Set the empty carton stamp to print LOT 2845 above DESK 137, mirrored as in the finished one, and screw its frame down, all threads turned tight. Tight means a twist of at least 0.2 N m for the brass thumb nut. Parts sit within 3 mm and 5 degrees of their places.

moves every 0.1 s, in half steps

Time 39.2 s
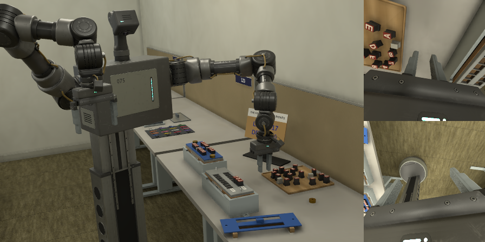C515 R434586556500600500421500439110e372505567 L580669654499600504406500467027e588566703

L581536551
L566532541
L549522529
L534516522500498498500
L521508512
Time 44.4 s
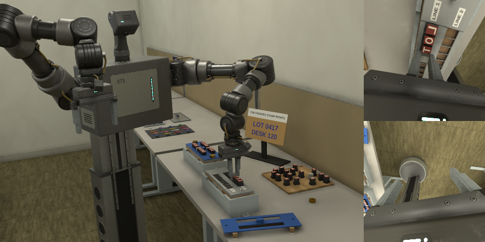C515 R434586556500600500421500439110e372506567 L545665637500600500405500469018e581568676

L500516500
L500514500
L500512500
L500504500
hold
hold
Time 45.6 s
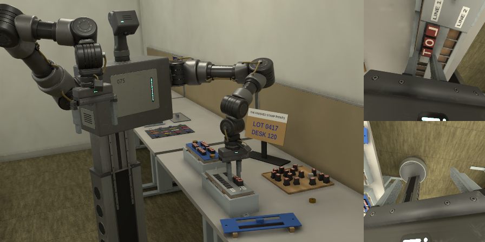C515 R434586556500600500421500439110e372506567 L545668637500600500405500469027e581570676

L500480500
L500468500
L515464506500490500500
L541466514500472500500
L572478524500450500500
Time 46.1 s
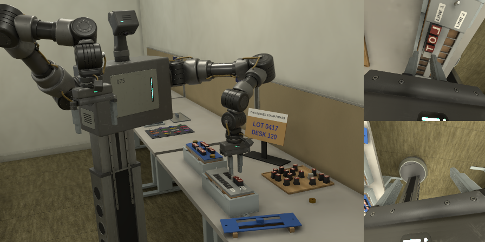C515 R433586556500600500421500439110e372506567 L548661638500600500407500462027e582565680

L599496531500430500500e526494577
L617510537500412500500e522504579
L621518537500402500500e520514579
L617522537500396500500e516520572
L613520534500394500500e510516557
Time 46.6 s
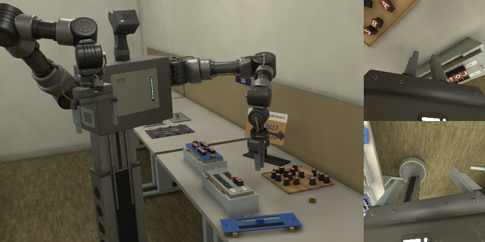C515 R434585556500600500421500439110e372505567 L574663646500600500456500410027e587567699

L609522534500392500500
L605520532500394500500
L607522534500392498500
L607520532500392498500
L609522536500392498500
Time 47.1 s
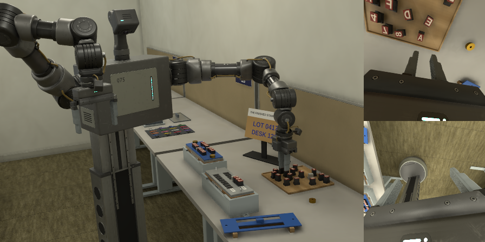C515 R434586556500600500421500439110e372505567 L601668655500600500545500411027e588572708

L609522534500394500500
L615522535498396496500
L619522533495398487500
L615522533494408483500
L601520531496426481500
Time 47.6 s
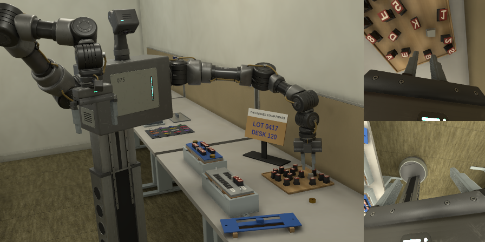C515 R434586556500600500421500439110e372505567 L628673663505600499597494477027e588579706

L582516525498446486500
L557510514499466490500
L535506508500480496500
hold
L504500500
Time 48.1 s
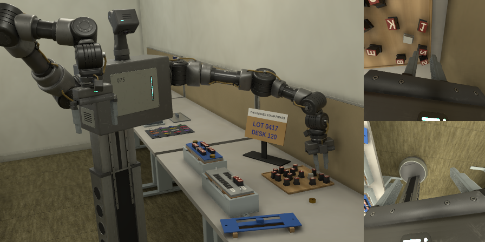C515 R434586556500600500421500439110e372505567 L642676667512599501599488506027e586584698

hold
hold
L500514502
L500528500
L498538500
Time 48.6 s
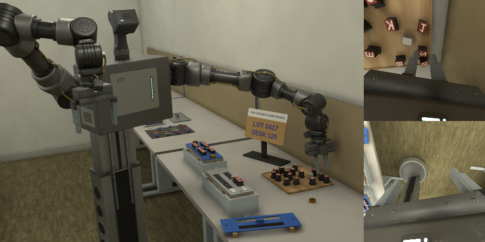C515 R433585556500600500421500439110e372505567 L642679668512599501599488506027e586586697

L500534500
L498528500
L500518500498500498486e502508502
Le505498507
hold
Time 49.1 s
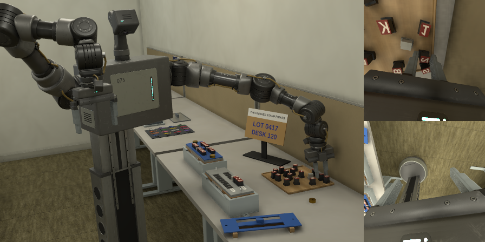C515 R434586556500600500421500439110e372505567 L642685668513599501599487506022e585589696

L500498500500500500500
hold
hold
L500500500500500500492
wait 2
L500490500
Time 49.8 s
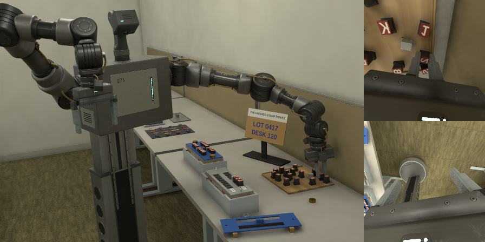C515 R434586556500600500421500439110e372505567 L642684668513599501599487506018e585589696

L500478500
L500460500
L494448499500504502500
L469444493500520504500
L437448485501542506500
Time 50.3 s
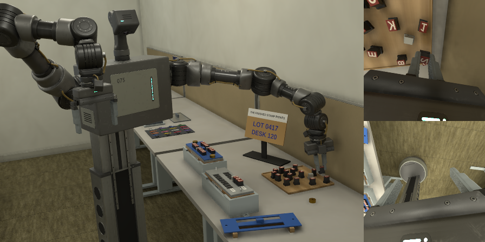C515 R434586556500600500421500439110e372505567 L640675667512599500599488501018e587582702

L402460475503570512500
L380468471506590519500
L371474468508604517500
L375476468507606511500e501468510
L381478469503606506500e502470504
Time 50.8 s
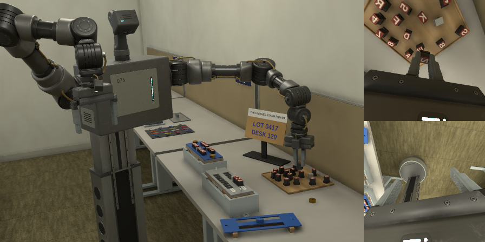C515 R434586556500600500421500439110e372505567 L613667660502600499576498435018e589573711

L384480471502608504500e500472498
L388480474502608502500e501478490
L390480472500608500500e498480482
L390480472500608500500e497478472
L388482472500608502500
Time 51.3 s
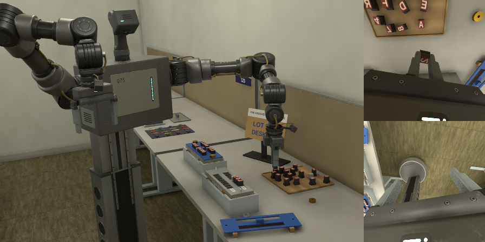C515 R434585556500600500421500439110e372505567 L586662653501600500495500400018e588567708

L388480472502604502500
L383478469502604500500
L383480469500600500500
L385484469500592502500
L396492475500576502500e478488421
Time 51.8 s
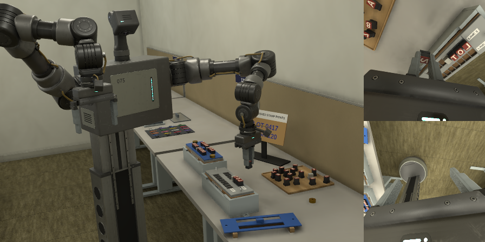C515 R434586556500600500421500439110e372505567 L558657646500600500421500439018e586564693

L410500478500560500500e478496425
L435510485500542500500e480506442
L455516489500526502500e486512460
L479510494500512502500e492506479
hold
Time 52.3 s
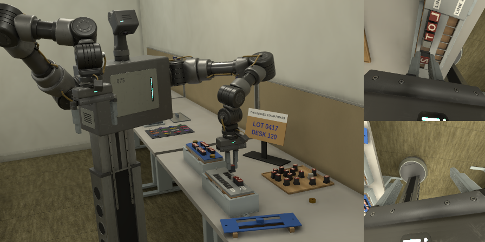C515 R433585556500600500421500439110e372505567 L543659642500600500405500469018e582564680

hold
L502500500500500500500
L500500500
L500508500
L500520500
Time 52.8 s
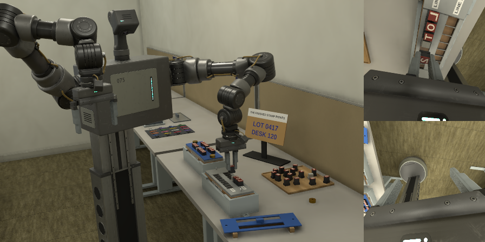C515 R433586556500600500421500439110e372505567 L543660642500600500405500470018e582564680

L500528500
L500526500
L500522500
L500518502
L500516500
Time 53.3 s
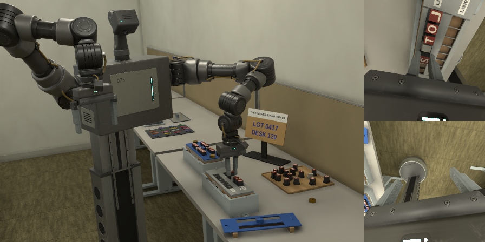C515 R434586556500600500421500439110e372505567 L543666642500600500405500470018e582569679

L500516500
L500514500
hold
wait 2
L500500500500500500510
L500500500500500500509
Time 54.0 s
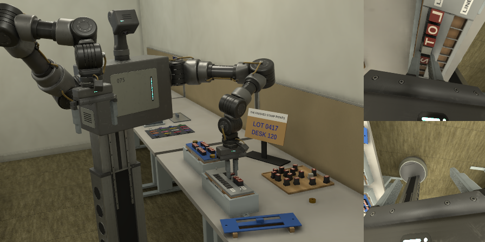C515 R433586556500600500421500439110e372505567 L543668642500600500405500469018e582571679

hold
hold
L500496500
L500490500
L500478500
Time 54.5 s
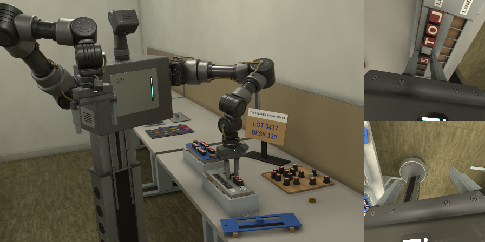C515 R434586556500600500421500439110e372505567 L543667642500600500405500469027e582570679

L500468502
L513464509500490500500
L536468522500470500500
L564480537500446500497
L587500550500422500500
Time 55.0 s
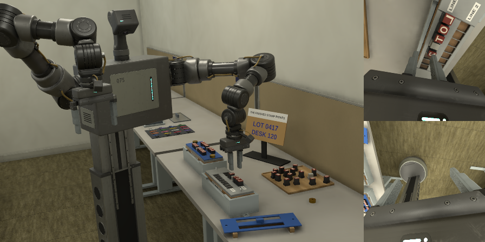C515 R433586556500600500421500439110e372505567 L549660645500600500412500453024e585566687

L600516557500406500500e521506599
L598528557500398500500
L595532553500396500500
L589536552500396500500
L591538552500394500500
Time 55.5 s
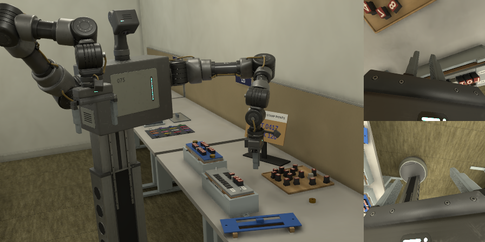C515 R434586556500600500421500439110e372505567 L572666659500600500476500403024e589570710

L591538552500398500500
L587536552500410500500e498518552
L581534547500426498500e498512540
L566528537500444498500
L548520525500462498500
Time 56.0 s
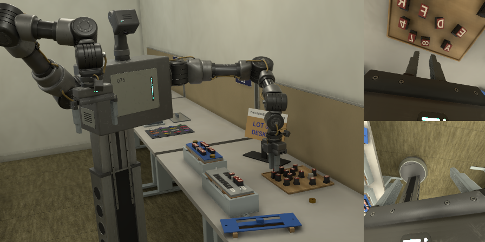C515 R434586556500600500421500439110e372505567 L593675670500600500546500411024e588574722

L529510515500478500500
L513504507
hold
hold
hold
hold
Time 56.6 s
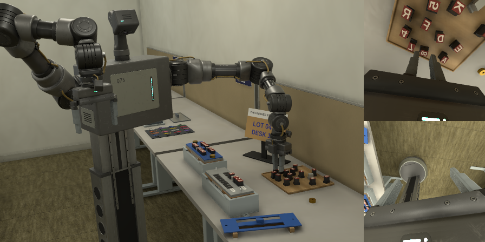C515 R434586556500600500421500439110e372505567 L596676673500600500554500416024e588575724

L498514500
L498528500
L498538502
L500536500
L500528500
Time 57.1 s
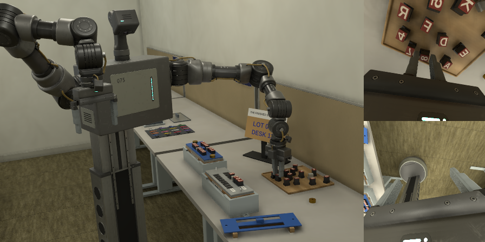C515 R434586556500600500421500439110e372505567 L596683673500600500554500416024e588578722

L500518500500500498488
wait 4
L500502500500500500492
hold
hold
L500490500
